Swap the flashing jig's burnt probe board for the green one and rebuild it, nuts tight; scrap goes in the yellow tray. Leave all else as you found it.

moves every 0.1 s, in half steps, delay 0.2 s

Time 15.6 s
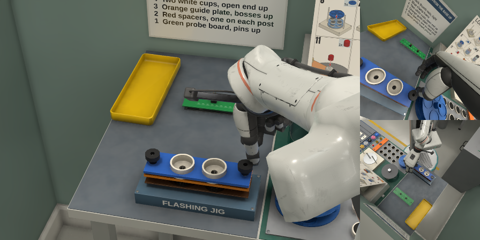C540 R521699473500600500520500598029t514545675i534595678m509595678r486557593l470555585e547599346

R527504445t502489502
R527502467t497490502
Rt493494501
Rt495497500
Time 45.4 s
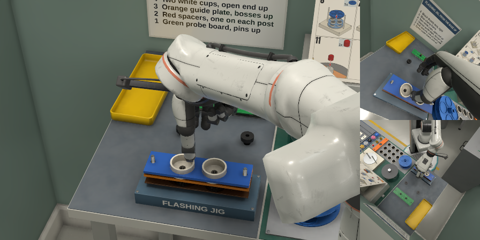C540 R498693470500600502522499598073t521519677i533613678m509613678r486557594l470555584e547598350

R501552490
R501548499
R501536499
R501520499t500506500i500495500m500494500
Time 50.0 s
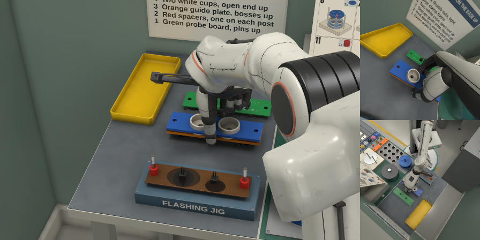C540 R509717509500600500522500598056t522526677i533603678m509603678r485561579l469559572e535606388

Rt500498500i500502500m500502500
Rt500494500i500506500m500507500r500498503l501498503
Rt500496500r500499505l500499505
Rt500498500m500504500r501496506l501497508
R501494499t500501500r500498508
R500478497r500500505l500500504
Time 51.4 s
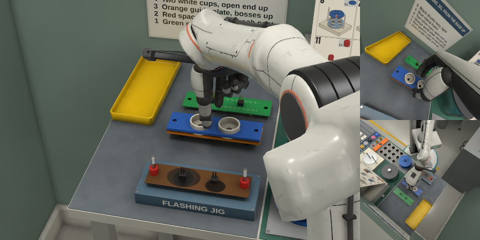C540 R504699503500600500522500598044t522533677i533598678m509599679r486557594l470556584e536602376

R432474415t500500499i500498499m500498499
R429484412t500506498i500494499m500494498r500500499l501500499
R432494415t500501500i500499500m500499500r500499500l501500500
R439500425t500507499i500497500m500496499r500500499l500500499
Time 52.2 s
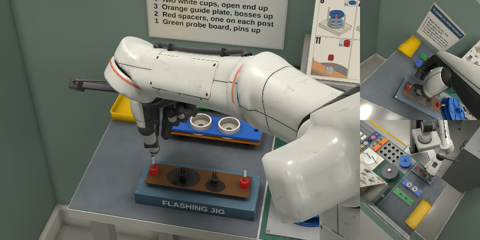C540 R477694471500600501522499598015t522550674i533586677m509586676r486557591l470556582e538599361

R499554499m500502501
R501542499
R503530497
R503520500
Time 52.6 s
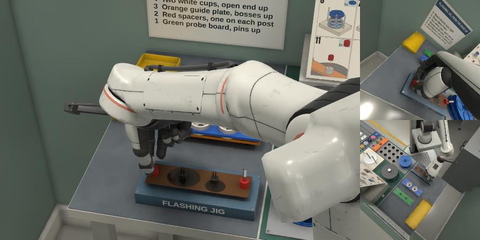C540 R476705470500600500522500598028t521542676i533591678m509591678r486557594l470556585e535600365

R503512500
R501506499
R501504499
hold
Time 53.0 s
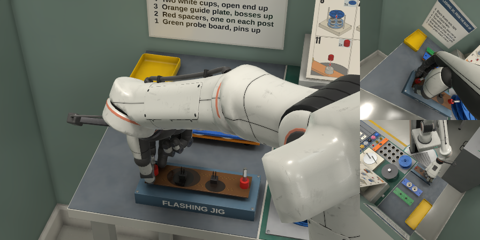C540 R476709470500600500522500598028t521542676i533590678m509591678r486557594l470556585e535600365

Ri500502500
R501502499i501502501
R501500499
R501496499t500504500i500499500m500497500
Rt500505500i500495500m500495500
Rm500495500
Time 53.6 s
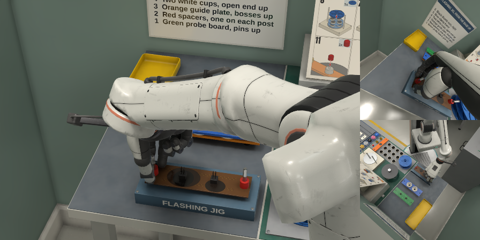C540 R476709470500600500522500598027t521543676i534591678m509590678r486557594l470556585e535600365

Rt500504500i500495500m500495500
Rt500503500i500495500m500495500
Rt500504500i500495500m500495500
Rt500504500i500495500m500495500
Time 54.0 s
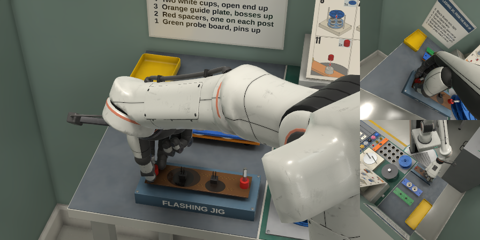C540 R476709470500600500522500598014t521548676i534584678m509583678r486557594l470556585e535600365

Rt500504500i500497500m500500499
Rt500501500m500498499
Rt500504498i499498498m500496498r500500498l500500498
Rt501507497i499496498m500495498r500500496l501500496
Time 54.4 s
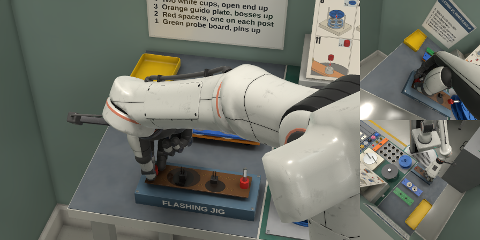C540 R476709470500600500522500598010t521550677i534581679m509582678r486557594l470556585e535600365

Rt500506498i499497499r500500496l501501496
Rr500500496l501501496
R501496499r500500496l501501496
R501486499r500500496
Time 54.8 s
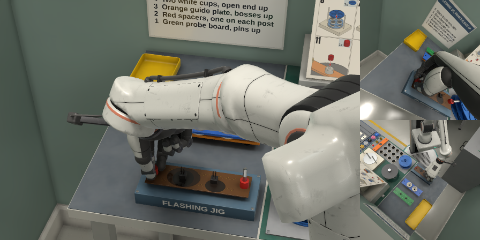C540 R476709470500600500522500598008t522551676i534581678m509581678r486557589l470557580e535600365

R501474499r500501496l500501497
R501458499i499496499r500501496l500501497
R500448500r499501496l500501497
R499444501r499501496l500501497
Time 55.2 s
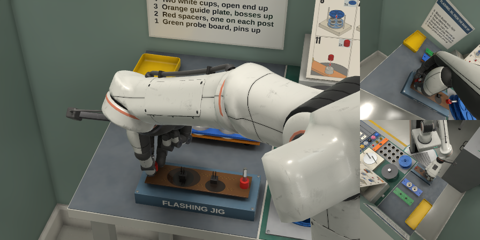C540 R476703470500600500522500598008t522552676i534581678m509580678r486558584l470558576e536599364

R494450506
R480464520t499506498r500502498l500501498
R468486535t499507498
R458504548r500502499
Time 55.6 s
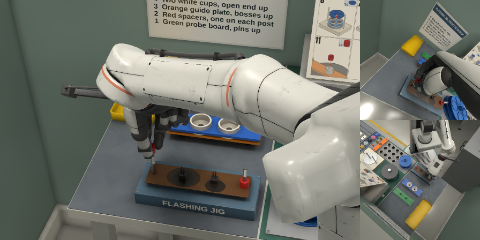C540 R474693472500600500522500598008t522551676i534580678m509580677r486559580l469559573e537599363

R458518545t500507498r499502499
R476542524t500508498
R493564507
R500576500i499496498
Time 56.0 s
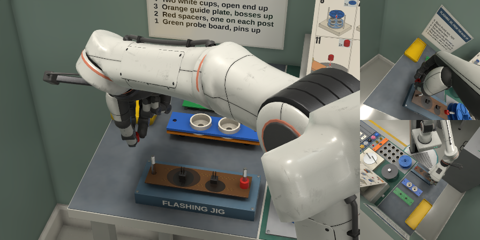C540 R466697480501600499522501598008t522552676i534580678m509580677r485561579l469559572e529602373

R496576501
R489568508
R486554514
R492536511
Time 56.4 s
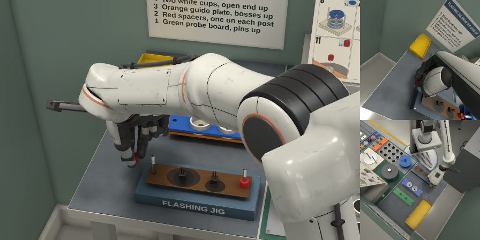C540 R464716482500600499522501598008t522552676i533580678m509580678r485561579l469559572e524605378

R497520503
hold
R501500499
hold
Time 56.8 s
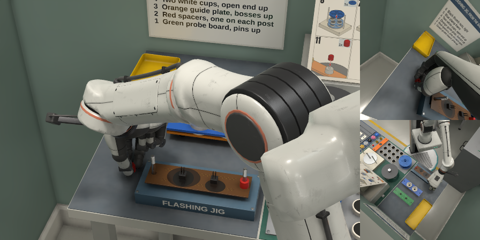C540 R463720483500600499522500598007t522552676i533580678m509580677r485561579l469559572e521606381

hold
Rt500505498i500498499m500498499
R500500497t500501500i500499500m500499500
Rt500499500i500501500m500501500
Rt500498500i500501500m500502500
Rt500498500i500502500m500502500
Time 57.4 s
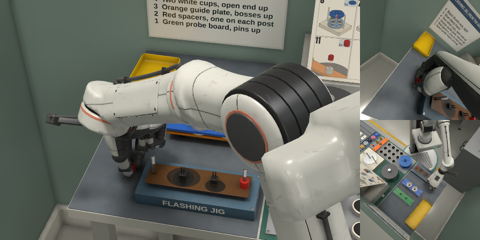C540 R463720483500600500522500598009t522551676i534581678m509581678r485561579l469559572e521606381

Rt500497500i500503500m500503500
Rt500494500i500507500m500507500r500499502l500499502
Rt500492500i500508500r501495505l501496504
Rt500492501i500508501m500504500r500497508l500499506
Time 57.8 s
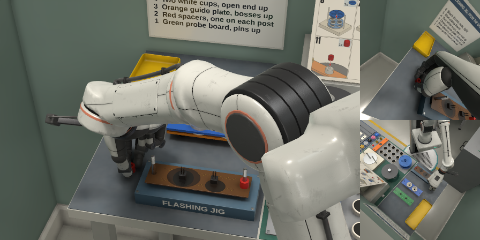C540 R463720483500600500522500598015t522548676i534584677m509585678r485561580l469559572e521606381

R503492500t500494501r500499505l501499504
R503478500t500497501i500504501r500500509l501499509
R501458499t500503500i500499500m500499500l501498507
R501434499t500508498i500496499m500497499r500500503l501500503
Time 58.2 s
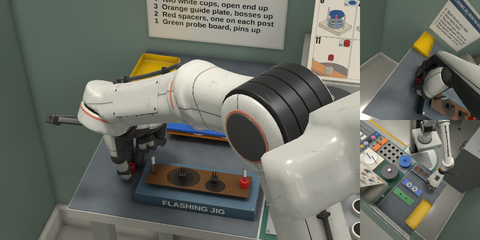C540 R463717483500600500522500598029t521540677i534592678m509589678r486557591l469556582e522606380

R501420499t500502500i500499500m499500500r500500502l501500501
R506418497t500503500i500498500m500499500r500501500l501500500
R516424493t500502500i500499500
R538438484t500501500i500499500m500501500r500500499
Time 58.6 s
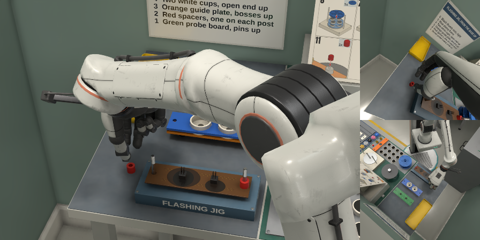C540 R464700482500600500522500598022t522545676i534589678m509588677r486557593l470555584e526603376

R561456476t500497500i500502500m500503500r500500501
R583480467t500495500m500504500
R598494462r500500501l500500501
R603498459
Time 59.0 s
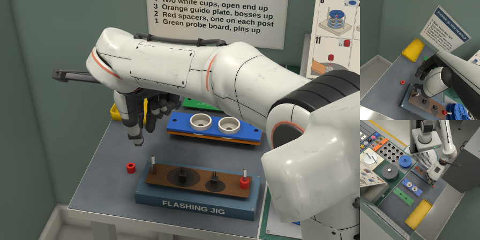C540 R476693478500600500522500598025t522544676i534590678m509590677r486557594l470555584e535600366

R603498459
R603500459
R600500459
R600500459
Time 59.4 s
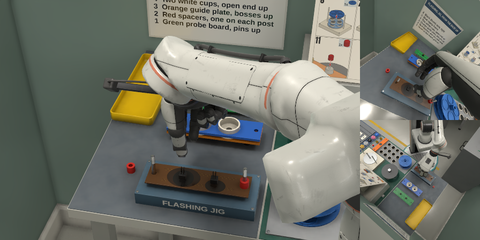C540 R498693469499600500521500598028t522542676i534591678m509592677r486557594l470555585e547598350

R589500465
R576504472
R552514482
R527534490
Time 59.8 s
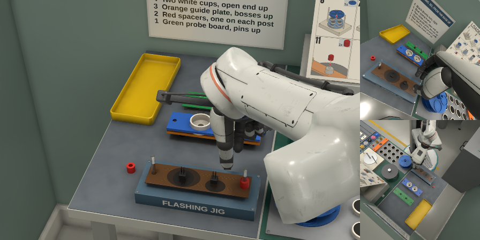C540 R518693461499600500521500598028t522542676i534591678m509592677r486557594l470555585e552600335

R508550497
R501556499
R501552499
R500538500
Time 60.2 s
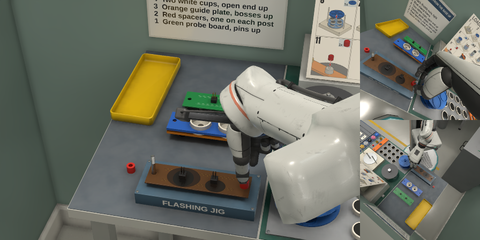C540 R521703460500600499522501598028t522542676i534591678m509592677r486557594l470555585e551600336

R500522500t500503500i500496500m500496500
Rt500504500i500495500
Rt500504501i500495500m500496501
Ri500495500m500496501
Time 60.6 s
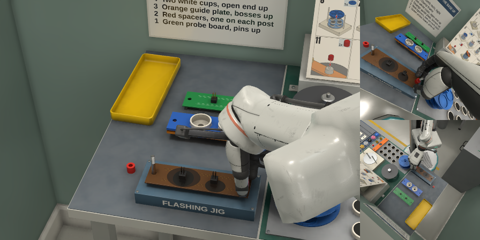C540 R522709460500600499522501598023t522544676i534588678m509589677r486557594l470555585e550600339

Rt500503500i500495500m500495500
Rt500505500i500495500m500494500
Rt500505500i500494500m500494500
R500500500t499505500i500500499m500499500
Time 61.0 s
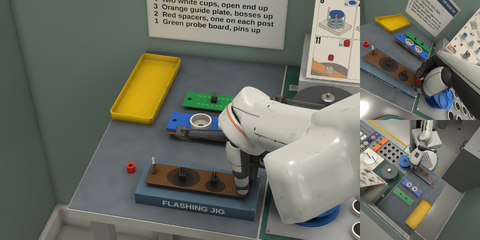C540 R522709460500600500522500598014t522548677i534582678m509583678r486557594l470555585e550600338

Rt499501499i500498499m500498499
Rt500504498i499496499m500497498r500500499l500500499
Rt501507498i499494499m500494498r500500496l500500496
Rt501510497i498494498m500494497l501500496
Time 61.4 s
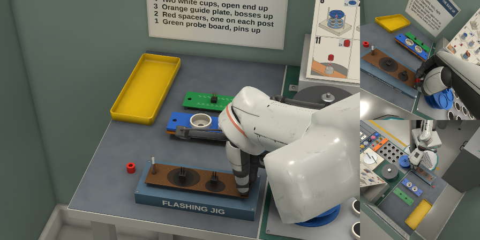C540 R521709460500600500522500598010t521550676i534581678m509582678r486557594l470555585e550600339

Rr500500496l501501496
R500496500r500500496l501501496
R500486500m499495498r500500496
R500470500r500501496l501501497
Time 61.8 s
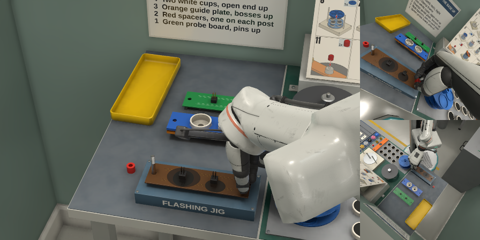C540 R521709460500600500522500598007t521552676i533580678m509581678r486557588l470556579e550600339

R501456499r500501496l500501497
R500448500
R497444500t502508498i499494498r499501496l500501497
R486452503
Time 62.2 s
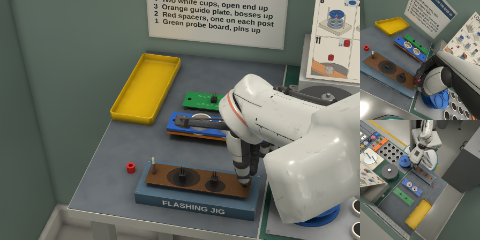C540 R522700460500600500522500598007t521552676i533580678m509580678r487558584l470557575e551600335

R466470511
R439486521r500502498l500501498
R414498527
R397502533
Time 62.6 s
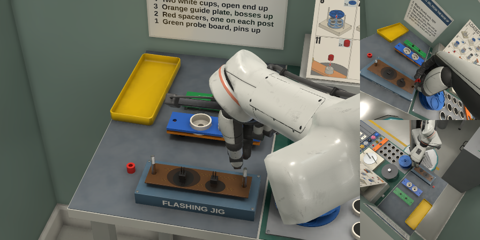C540 R514692462500600500522500598007t521552676i534580678m509580678r486559581l469559573e552600338

R390500534
R390500534
R390500534
R390502534
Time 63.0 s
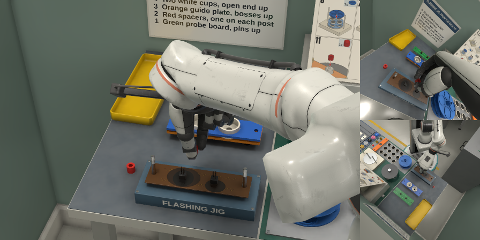C540 R491693469501600499522500598007t521552676i534580678m509580678r486560580l469559572e544598355

R391502533
R400516530
R419544524
R441568517
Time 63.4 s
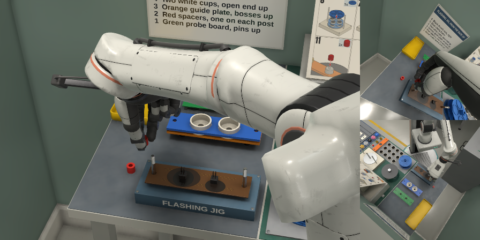C540 R466694476501600499522501598007t521552676i534580678m509580678r486560580l469559572e530601370

R455576511t503509498m500496499r499501499
R466572509
R472566509
R477554506
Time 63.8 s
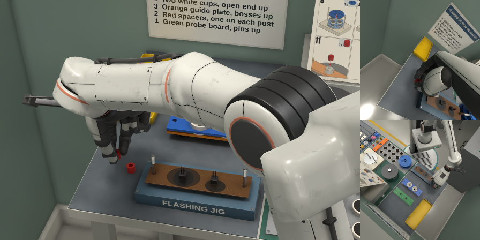C540 R455710480501600499522501598007t521552676i534580678m509580678r486561579l469559572e520606379

R489536503
R499522501
hold
R503500500
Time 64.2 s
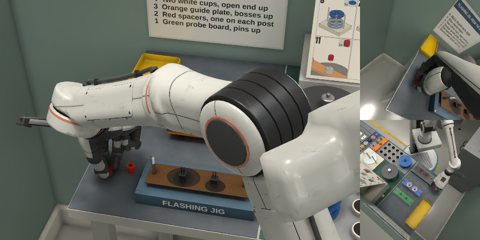C540 R451719481500600500522500598007t522552676i534580678m509580678r485561579l469559572e515609383

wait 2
R503500497t501506498i499497499m500498499
Rt500501500i500499500m500499500
Rt500499500i500501500m500501500
Rt500498500i500501500m500502500
Rt500498500i500502500m500502500
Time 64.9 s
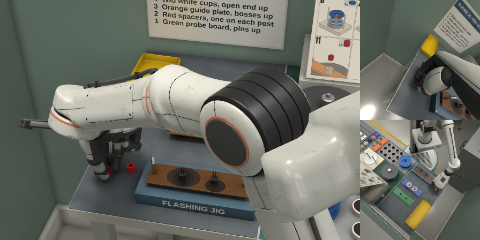C540 R451720481500600500522500598008t521551677i534580678m509580678r485561579l469559572e516609383

Rt500497500i500503500m500503500
Rt500493500i500508500m500509500r500498503l501498503
Rt500492500i500509500m500507500r500498505l500498504
Rt500492500i500508500r501496507l501497508
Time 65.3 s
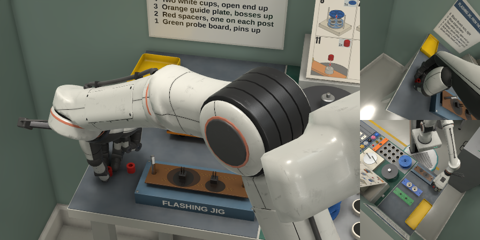C540 R451720480500600500522500598013t521549676i534583678m509583678r485561579l469559572e516609383

R501492499t500493500i500507500m500502500r500499508l500499506
R501476499t500489500i499511500m500509500r500499506l501499503
R501456499t500488500i500511500m500513500r500501505l501500502
R500432500t500487500i500512500m500516500r500500503l501500502
